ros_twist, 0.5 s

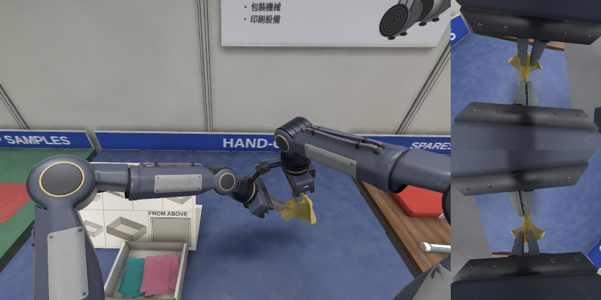R 467 -211 1033, 3 -24 -97, 99 14 0, 8. L 460 -165 999, 11 -80 -59, -99 -14 1, 2. Base. Camera 60 -1 1512, 80 0 -61, 0 -100 0

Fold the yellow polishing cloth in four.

right_twist: {linear: {x: -0.006, y: 0.000, z: 0.010}, angular: {x: -0.42, y: -0.09, z: 0.16}}
right_gripper: {position: 0.005}
left_twist: {linear: {x: -0.010, y: -0.019, z: -0.009}, angular: {x: -0.43, y: -0.09, z: 0.16}}
left_gripper: {position: 0.000}
cmd_vel: {linear: {x: 0.000, y: 0.000}, angular: {z: 0.000}}
